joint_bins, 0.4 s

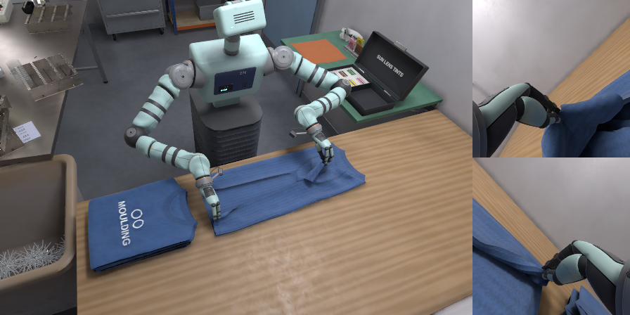R joints 47 59 -43 106 26 -62 85, 636 -248 43, 47 1 -89, 89 0 47, 0, tips 13 34 105, 19 43 106, 3 41 105. L joints 58 63 -50 125 43 -105 116, 573 231 107, 45 12 -88, -86 -21 -47, 0, tips 12 -33 105, 18 -44 106, 3 -41 106. Torso joints 175. Base. Camera 1154 -393 985, -61 25 -75, 34 94 3

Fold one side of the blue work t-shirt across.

144 128 124 118 151 125 118 0 128 128 128 128 128 128 128 128 128 163 128 136 78 170 180 59 0 128 128 128 128 128 128 128 128 128 128 128 128 128
